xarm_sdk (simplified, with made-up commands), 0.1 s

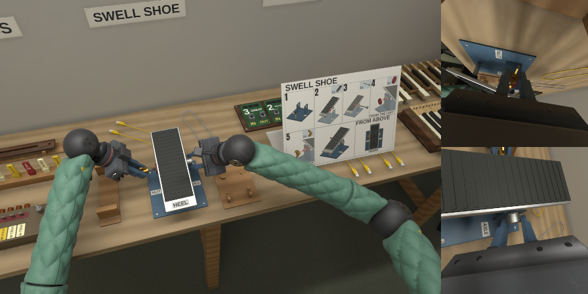R 932 105 70, 52 54 -67, 80 -3 60, 27. L 940 266 71, -3 -62 -78, 100 -5 1, 19. Base. Camera 317 224 881, 61 -21 -77, -31 -95 2
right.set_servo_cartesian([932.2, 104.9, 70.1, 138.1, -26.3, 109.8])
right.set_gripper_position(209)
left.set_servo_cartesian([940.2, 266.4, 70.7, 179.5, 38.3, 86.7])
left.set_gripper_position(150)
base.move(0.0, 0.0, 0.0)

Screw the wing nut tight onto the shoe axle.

right.set_servo_cartesian([932.6, 105.8, 70.3, 138.1, -26.2, 109.7])
right.set_gripper_position(0)
left.set_servo_cartesian([940.2, 264.1, 71.8, 179.5, 38.3, 86.7])
left.set_gripper_position(2)
